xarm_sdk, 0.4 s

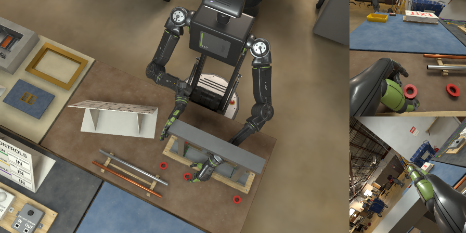R 605 67 355, 59 81 0, 81 -59 0, 30, tips 56 104 74, 27 144 97, 4 154 102, -17 145 97, -39 121 88. L 702 161 68, 17 -64 -75, -97 -26 1, 38, tips 15 -10 124, 15 -83 126, 6 -43 74, -10 -40 66, -21 -39 59. Base. Camera 1039 239 1710, -33 -16 -93, -44 90 0
right.set_servo_cartesian([604.7, 67.1, 355.1, 70.5, -90.0, 163.5])
right.set_gripper_position(263)
right.move_thumb(55.8, 104.0, 74.2)
right.move_index(26.6, 143.7, 96.8)
right.move_middle(4.1, 153.6, 101.8)
right.move_ring(-17.4, 145.1, 97.3)
right.move_little(-39.2, 120.8, 88.0)
left.set_servo_cartesian([702.2, 160.9, 68.1, 179.6, -41.2, -74.6])
left.set_gripper_position(339)
left.move_thumb(14.9, -10.1, 124.4)
left.move_index(14.8, -83.3, 125.7)
left.move_middle(6.2, -43.3, 74.1)
left.move_ring(-10.2, -40.3, 65.8)
left.move_little(-21.4, -38.7, 59.5)
base.move(0.0, 0.0, 0.0)

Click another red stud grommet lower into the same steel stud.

right.set_servo_cartesian([604.7, 67.4, 355.1, 92.3, -89.9, 141.6])
right.set_gripper_position(262)
right.move_thumb(55.7, 104.3, 74.3)
right.move_ring(-17.3, 145.2, 97.2)
right.move_little(-40.3, 122.5, 85.4)
left.set_servo_cartesian([704.0, 161.2, 63.0, 179.9, -40.7, -74.6])
left.set_gripper_position(341)
left.move_thumb(14.9, -9.9, 124.4)
left.move_middle(6.2, -43.3, 74.2)
left.move_ring(-10.2, -40.4, 65.9)
left.move_little(-20.7, -38.8, 59.1)
